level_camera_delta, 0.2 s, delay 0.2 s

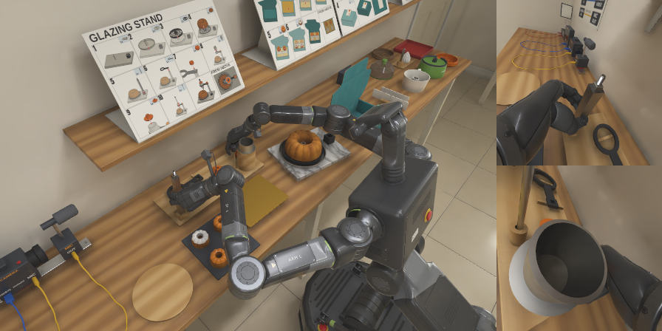R -49 959 1083, 0 100 0, -100 0 0, 29, tips 15 17 125, 15 78 126, 6 44 75, -10 40 66, -21 39 60. L -240 854 749, -54 64 54, 70 -1 71, 14, tips 16 -29 124, 25 -58 125, 7 -59 125, -10 -43 56, -22 -42 51. Base. Camera 987, 0 69 72, 100 0 0

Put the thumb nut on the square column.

R500500500500500500497t500502500i500497500m500500500r500500499l500500500 L500499500500500500486t504475491i497513495m499512495r500501501l500500500 B500500500
